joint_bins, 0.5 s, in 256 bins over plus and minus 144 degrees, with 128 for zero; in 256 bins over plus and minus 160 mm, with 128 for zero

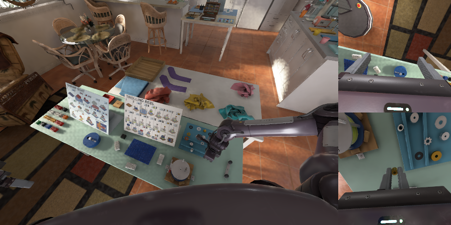R joints 73 60 -121 110 -47 -23 -97, 323 -269 126, 1 1 -100, 77 -64 0, 13. L joints 56 112 -68 112 -76 7 74, 277 533 356, 0 0 -100, 34 94 0, 110. Torso joints 928. Base. Camera 127 -11 851, 60 -9 -79, -15 -99 0

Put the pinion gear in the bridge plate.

133 113 132 139 113 125 138 20 128 128 128 128 128 128 128 255 128 128 128 128
